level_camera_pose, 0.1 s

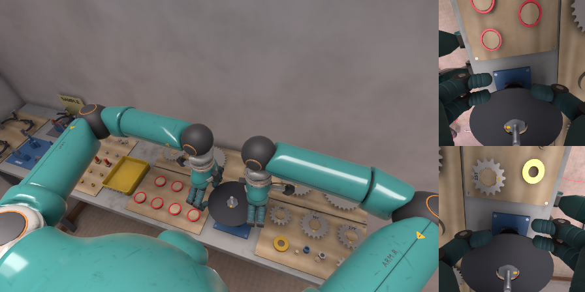R 39 644 336, 0 100 -1, -19 -1 -98, 45, tips 0 -31 130, 12 30 131, -12 32 131. L -95 643 390, -2 100 1, 54 0 84, 45, tips 0 31 130, 12 -30 130, -12 -33 131. Base. Camera 749, -8 74 66, 99 10 0
R510661334500600499481499402045t500500500i500500500m500500500 L476661348498600501554500584045t500500500i500500500m500500500 B500500500

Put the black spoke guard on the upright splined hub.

R509662334499600499482499402044m500497499 L477661347499600501554500584044t500500499i500501500m500504500
